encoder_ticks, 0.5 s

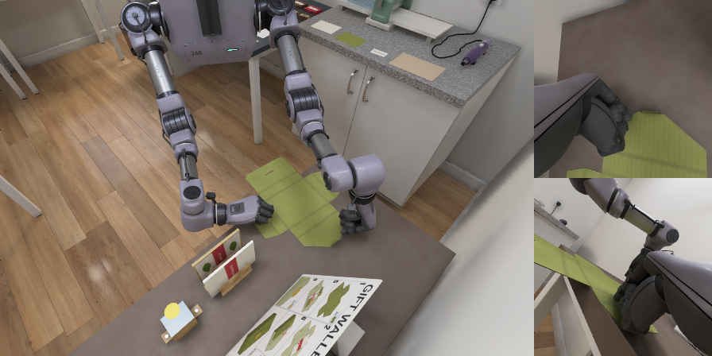R joints 45 -13 50 72 -82 -84, 596 111 10, 0 71 -71, 0 71 71, 0, tips 21 44 81, 20 48 125, 5 43 74, -11 40 66, -27 38 60. L joints 60 4 40 -2 -94 62, 682 313 18, -15 -48 -86, -39 -77 50, 0, tips 21 -44 80, 21 -53 126, 5 -43 74, -11 -40 66, -27 -38 60. Torso joints 410. Base. Camera 1060 54 765, -62 7 -78, 13 99 -2
2557,1896,2616,2865,1113,1098,0,21,44,81,20,48,125,5,43,74,-11,40,66,-27,38,60,2730,2098,2507,2025,984,2752,0,21,-44,80,21,-53,126,5,-43,74,-11,-40,66,-27,-38,60,410,0,0,2048

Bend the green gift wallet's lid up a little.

2554,1896,2617,2863,1112,1097,0,21,44,81,20,44,123,5,43,74,-11,40,67,-27,38,60,2727,2097,2520,2025,974,2753,0,21,-44,80,20,-46,124,5,-43,74,-11,-40,66,-27,-38,60,410,0,0,2048
